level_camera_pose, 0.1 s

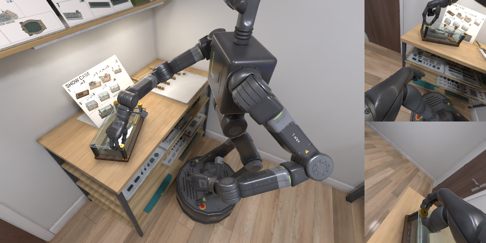R -280 678 532, -4 100 -4, -49 -5 -87, 16, tips 8 34 123, 25 63 125, 7 66 126, -10 43 57, -20 38 54. L 90 750 437, 14 66 74, 98 -21 1, 96, tips 15 12 123, 21 -106 124, 4 -106 125, -13 -107 122, -28 -104 102. Base. Camera 804, 0 70 71, 100 -1 0
R430669383496600496451495413016t500500500i500500500m500500500r500500500l500500500 L522688359514566574598479501096t500500500i500500500m500500500r500500500l500500500 B500500500

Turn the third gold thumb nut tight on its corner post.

R430669383496600496444494417001t511530487i497484494m499482492l501500500
